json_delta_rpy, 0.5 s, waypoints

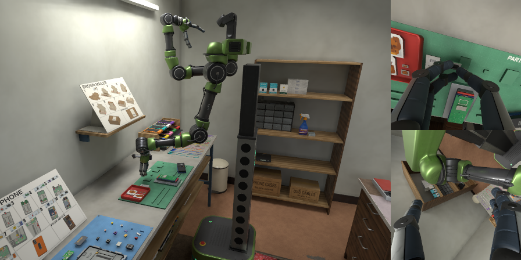R 306 -111 1761, -57 -42 -71, 50 51 -70, 126, tips 0 -75 146, 12 74 147, -12 74 147. L 504 348 920, 7 3 -100, 15 -99 -2, 0, tips 0 9 145, 12 -13 148, -12 -3 144. Base. Camera -202 1627 1694, 26 -91 -31, -96 -28 2

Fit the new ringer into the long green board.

{"right": {"position": {"x": -0.4, "y": -0.2, "z": 0.1}, "rotation": {"roll": -0.1, "pitch": -0.1, "yaw": 0.0}}, "left": {"position": {"x": -28.1, "y": -13.2, "z": -0.4}, "rotation": {"roll": 12.9, "pitch": -4.2, "yaw": -52.8}, "thumb": {"thumb_x": 0.0, "thumb_y": -7.4, "thumb_z": -3.2}, "index": {"index_x": 0.0, "index_y": 10.3, "index_z": -4.0}, "middle": {"middle_x": 0.0, "middle_y": 0.3, "middle_z": -0.4}}, "base": {"forward": 0.0, "left": -0.1, "turn_left": 0.0}}
